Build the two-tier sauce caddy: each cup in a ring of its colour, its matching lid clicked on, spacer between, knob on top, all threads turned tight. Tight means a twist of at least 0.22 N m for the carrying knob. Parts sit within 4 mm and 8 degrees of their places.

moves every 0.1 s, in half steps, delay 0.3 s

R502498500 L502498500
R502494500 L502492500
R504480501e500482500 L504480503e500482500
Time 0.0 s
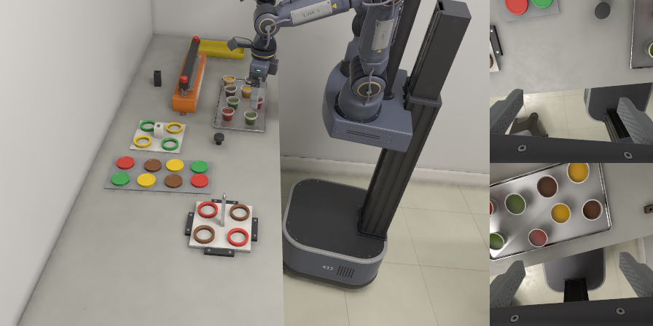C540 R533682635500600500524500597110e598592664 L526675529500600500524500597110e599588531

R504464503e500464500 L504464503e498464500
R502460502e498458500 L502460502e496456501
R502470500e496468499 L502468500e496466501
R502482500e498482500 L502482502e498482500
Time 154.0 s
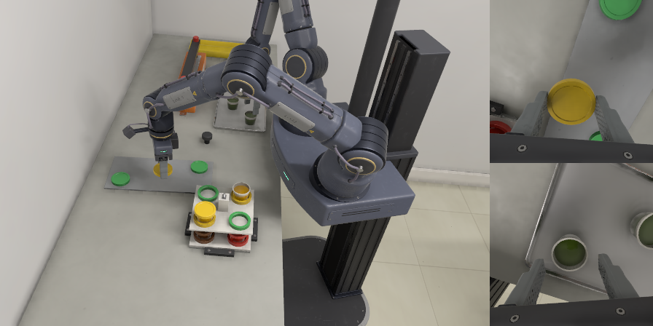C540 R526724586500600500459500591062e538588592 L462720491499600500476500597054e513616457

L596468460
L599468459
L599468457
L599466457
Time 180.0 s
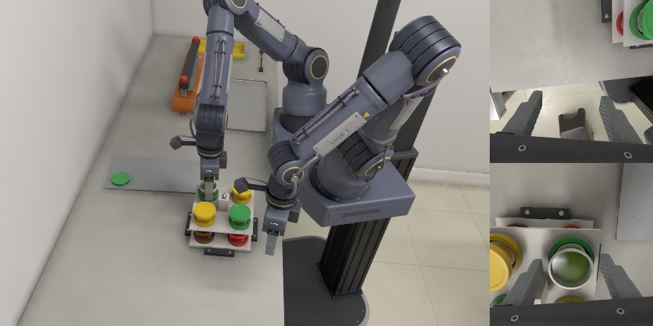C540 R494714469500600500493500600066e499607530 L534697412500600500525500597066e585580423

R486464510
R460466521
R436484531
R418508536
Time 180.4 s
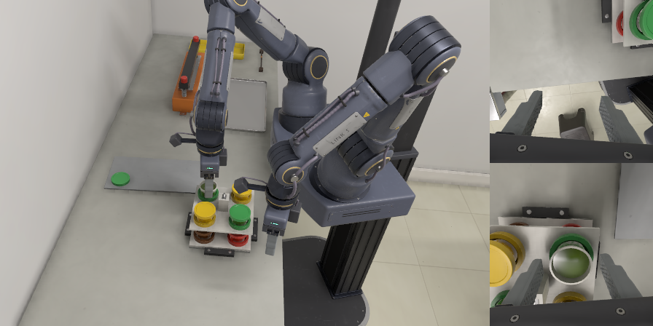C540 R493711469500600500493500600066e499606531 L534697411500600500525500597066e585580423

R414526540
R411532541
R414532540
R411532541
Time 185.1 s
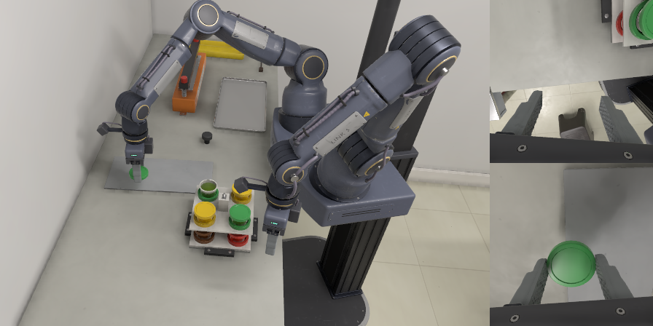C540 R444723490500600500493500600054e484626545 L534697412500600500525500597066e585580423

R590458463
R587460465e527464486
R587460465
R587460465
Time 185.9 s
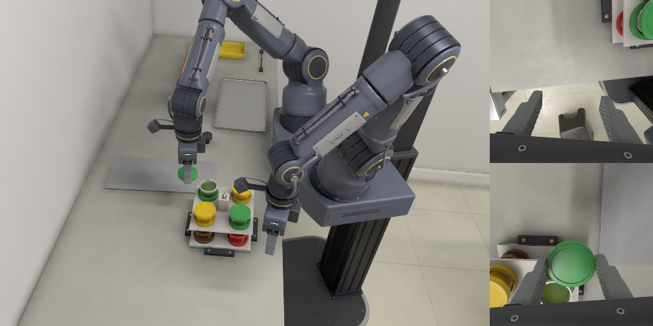C540 R481706474500600500493500600054e497606538 L534697412500600500525500597066e585580423

R523490494
R508496499
hold
hold
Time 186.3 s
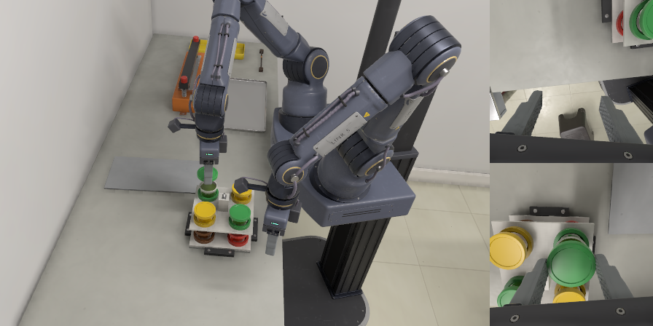C540 R494701469500600500493500600054e503601535 L534697411500600500525500597066e585580423

hold
hold
R502500502
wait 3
R501518504
R501536504
R502546502e482524487
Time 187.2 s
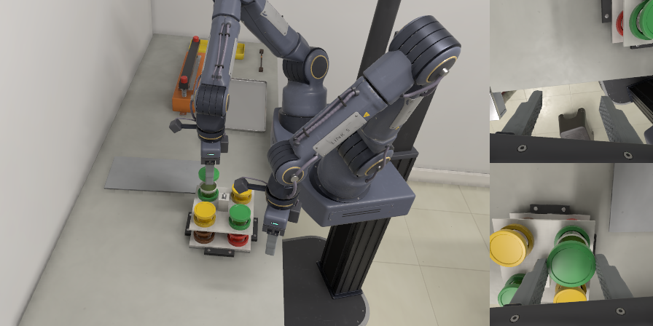C540 R494701468500600500493500600054e503600534 L534697412500600500525500597066e585580423

R500544502
R502540502
R502530502
R502522502
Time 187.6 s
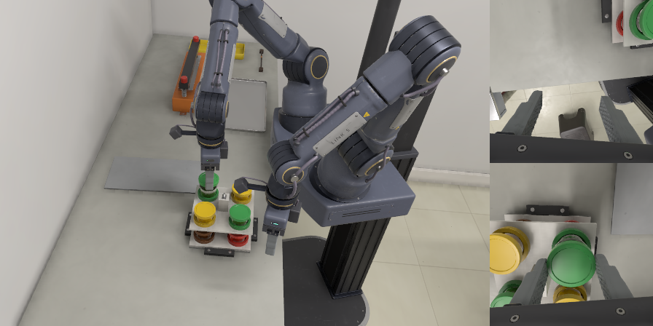C540 R494707469500600500493500600054e501603532 L534697412500600500525500597066e585580423

R501522504
R504516503
R504510503
R504508503
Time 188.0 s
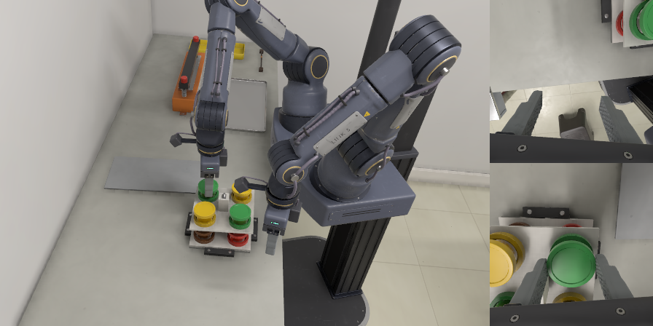C540 R494712469500600499493501600054e499606531 L534697412500600500525500597066e585580423

hold
hold
R504508503500500498511
hold
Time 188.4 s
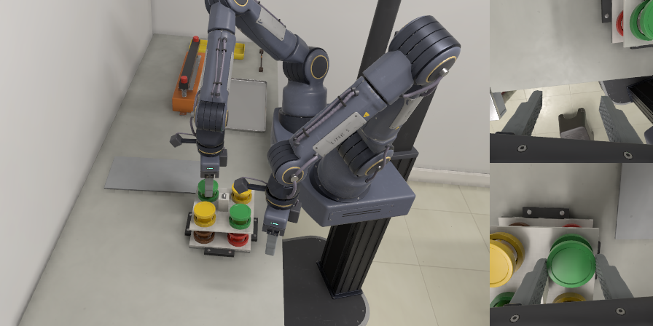C540 R494712469500600499493501600054e500606530 L533697412500600500525500597066e585581423

hold
hold
hold
R502502502
R501488504
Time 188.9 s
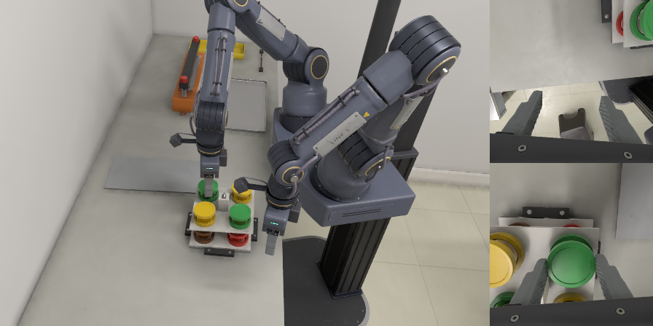C540 R494713469500600499493501600057e500606531 L533697412500600500525500597066e585580423

R501470504
R501454516500494500500
R499446540500486500500
R496462568500476500500
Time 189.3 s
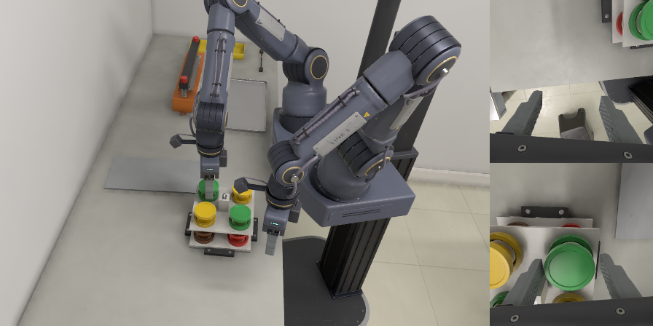C540 R494712469501600500493500600065e499606530 L534697411500600500525500597066e586580423

R495494586500470500500
R495518599500466500500e495494576
R494526601500464500500
R495526599500464500500
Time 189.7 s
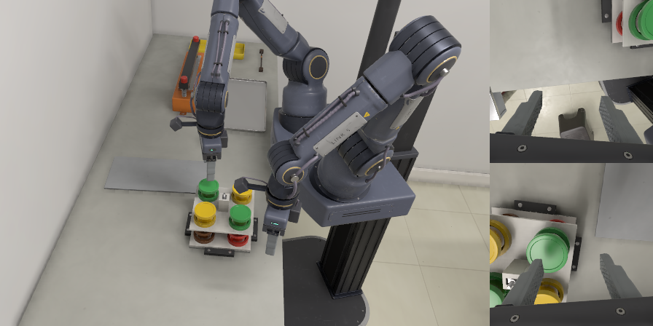C540 R493704479500600500480500598065e502600540 L534697412500600500525500597066e585580423

R494526601500464500500
R495526599500466500500
R494528601500466500500
R494528601500466502500
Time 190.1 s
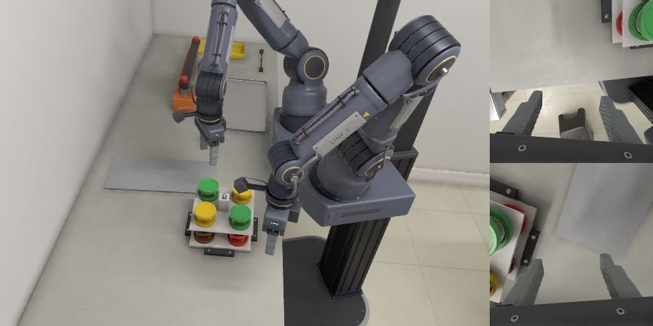C540 R492709500501600499456501590065e502599556 L533697412500600500525500597066e585580423

R495526599502466502500e515506566
R495526599502464500500
R495528599500464500500
R495526597500466500500
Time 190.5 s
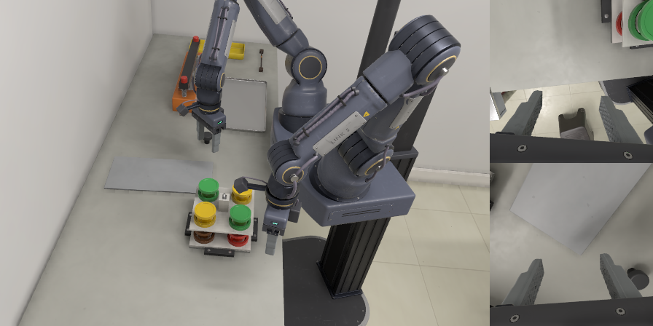C540 R490715521500600499435501576065e505598570 L533697412500600500525500597066e585580423

R495524595502466500500
R497522585502470500500 L502500500
R497516562500478500500
R498510536500486500500
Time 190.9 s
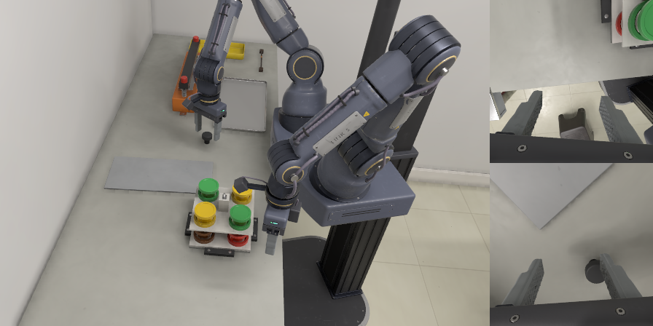C540 R489721541500600499417501556065e509600583 L533697412500600500525500597066e585580423

R500504514
hold
hold
hold
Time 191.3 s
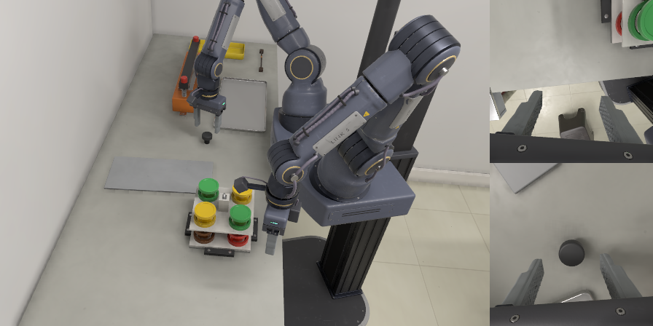C540 R488725553501600500410501543065e512601591 L533697412500600500525500597066e585580423

hold
R502498498
hold
R502498498
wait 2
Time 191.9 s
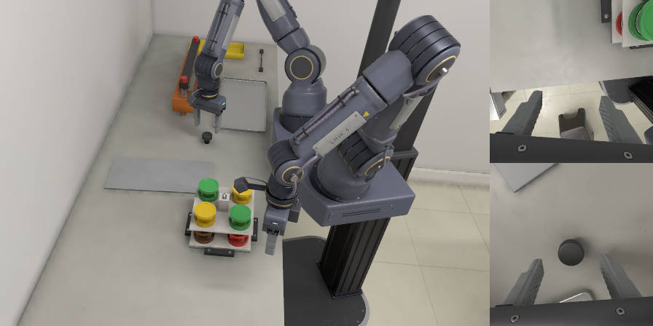C540 R488724553501600500410501544065e512601591 L533697412500600500525500597066e585580423

R502512500500500502487
R502524500
R502532500
R502536500
R502532502
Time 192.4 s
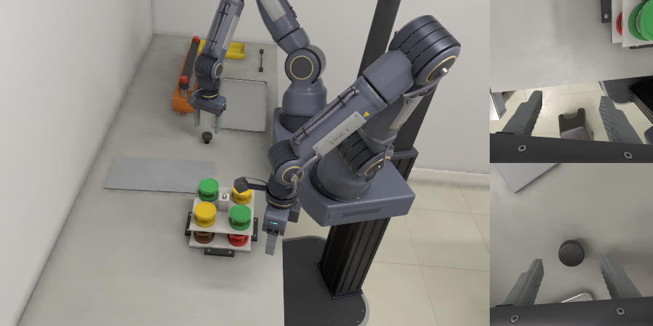C540 R488725553500600500410500544065e511602590 L534697412500600500525500597066e585580423

R502526500e480522500
R502514500
hold
hold
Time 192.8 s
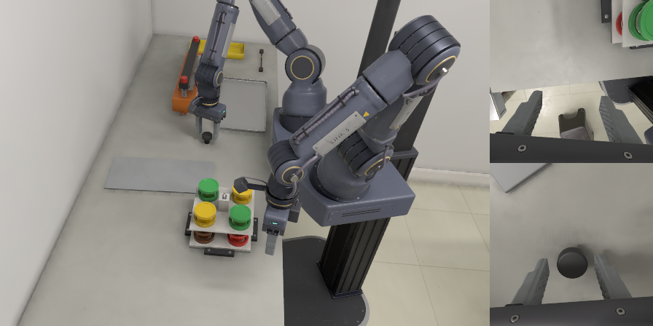C540 R488733553500600500410500544052e506607589 L533697412500600500525500597066e585580423

hold
R502498500500500500474
hold
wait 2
R500500500
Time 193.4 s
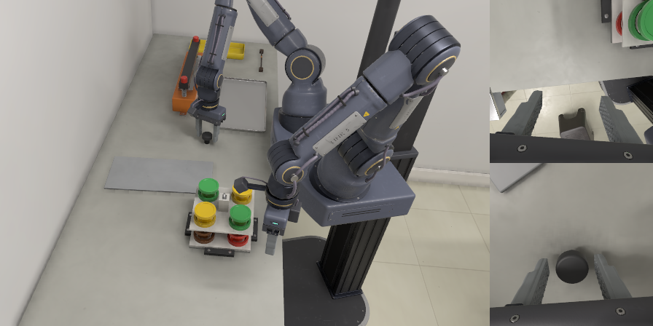C540 R489734553500600500410500544052e504608589 L533697412500600500525500597066e585580423

hold
hold
hold
R502488500
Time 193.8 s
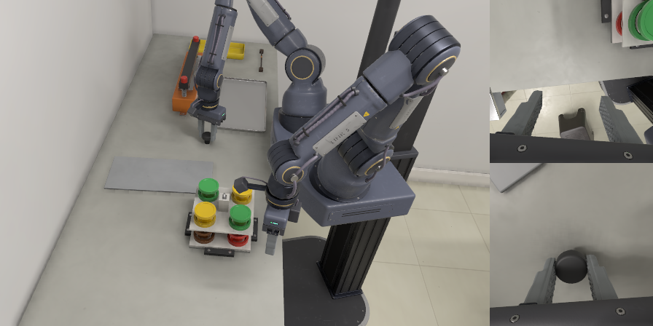C540 R488734553500600500410500544034e504608589 L534697412500600500525500597066e585580423

R502466500500500502490
R502436500
R502410500
R504394499
R505390495500498498500
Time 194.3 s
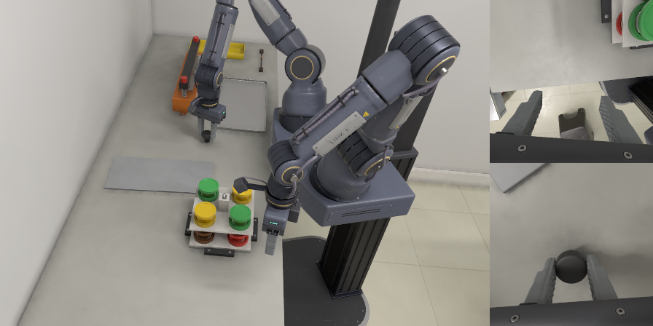C540 R488731553499600500410500544034e507606590 L533697412500600500525500597066e585581423

R505392481500492498500
R507402461500482500500
R510424441500472500500
R515450427500464500500
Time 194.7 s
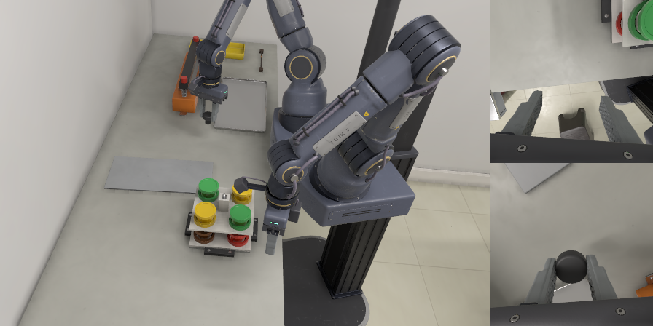C540 R489710552499600500410499543033e524593590 L534697412500600500525500597066e585581423

R516476422500462500500e469508492
R514492419500462500500
R514500421498462500500
R516504422498462500500
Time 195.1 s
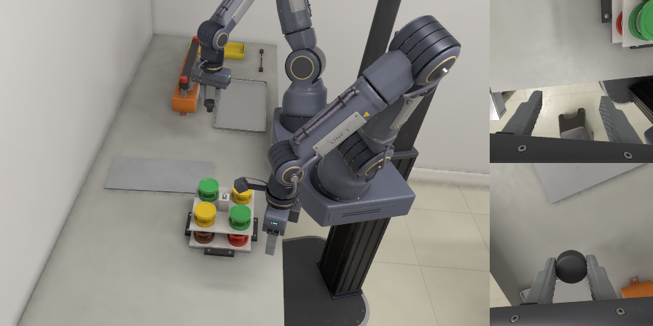C540 R491694541499600500403499526033e532587586 L534697412500600500525500597066e585581423

R516504422500462500500
R516504422500462500500
R516502422500462500500
R516502422500462500500
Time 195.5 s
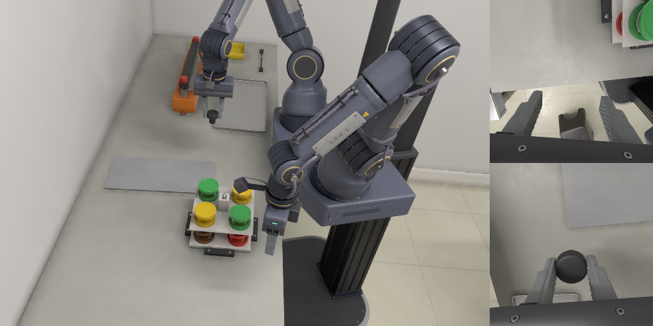C540 R493694524500600500400500497033e521591583 L533697412500600500525500597066e585580423

R516504422498462500500
R516504422498462500500e449532444
R514502421500462500500e454532441
R516504420500462500500e459532434
